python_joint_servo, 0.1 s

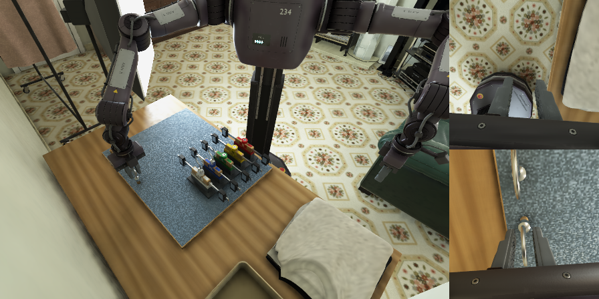R joints 85 46 -117 59 -61 12 49, 550 -417 830, 0 0 -100, -85 53 0, 22. L joints 111 75 -127 99 -72 2 -9, 427 430 928, 0 0 -100, 85 -53 0, 29. Torso joints 775. Base. Camera 1007 43 1542, -67 -16 -73, -24 97 0
right.servo_j([1.478, 0.802, -2.050, 1.030, -1.062, 0.212, 0.858])
right.gripper.move(0.022)
left.servo_j([1.932, 1.313, -2.213, 1.732, -1.262, 0.042, -0.165])
left.gripper.move(0.029)
torso.move(0.775)
base.move(0.000, 0.000, 0.000)

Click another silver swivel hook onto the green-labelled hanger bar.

right.servo_j([1.439, 0.781, -2.048, 0.990, -1.031, 0.217, 0.852])
left.servo_j([1.932, 1.314, -2.214, 1.733, -1.262, 0.041, -0.165])
